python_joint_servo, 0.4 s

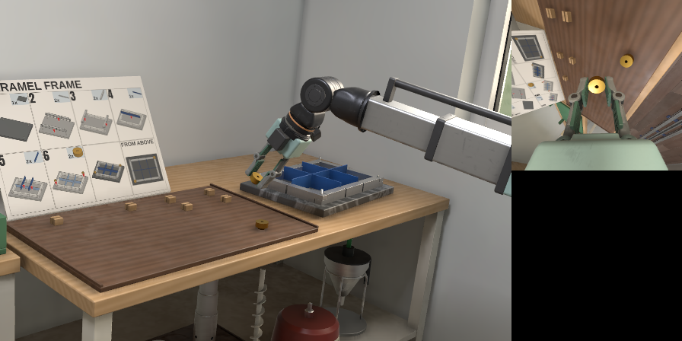R joints -14 99 114 118 2 -67 -85, 828 204 126, 51 16 -85, -84 -12 -53, 27. Torso joints 578. Base. Camera -150 1242 521, 67 -70 -26, -70 -70 9
arm.servo_j([-0.250, 1.731, 0.114, 0.118, 0.028, -1.169, -1.490])
arm.gripper.move(0.027)
torso.move(0.578)
base.move(0.000, 0.000, 0.000)

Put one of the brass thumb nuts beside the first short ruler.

arm.servo_j([-0.075, 1.743, 0.133, 0.137, 0.070, -1.440, -2.259])
arm.gripper.move(0.000)
